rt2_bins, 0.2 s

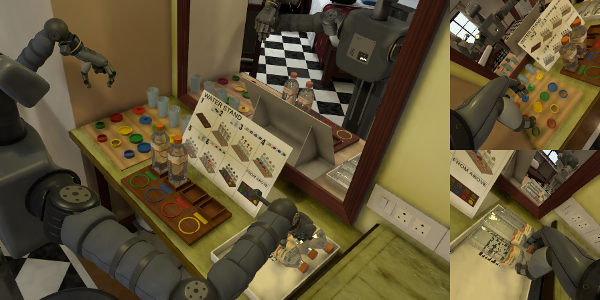R 545 -498 105, 0 1 -100, 100 -2 0, 24, tips 15 20 124, 15 74 125, 6 44 74, -10 41 66, -22 39 60. L 447 318 278, 0 0 -100, -90 43 0, 53, tips 15 -13 124, 24 -80 125, 6 -81 125, -10 -40 66, -22 -39 60. Base. Camera -126 -820 966, 59 53 -62, 71 -70 7

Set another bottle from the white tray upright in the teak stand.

0 130 99 120 128 128 128 190 128 128 128 128 128 128 128 128 128 128 128 128 128 128 128 128 128 128 128 128 128 116 128 128 128 128 128 128 128 128 128 128 128 128 128 128 128 128 128 128
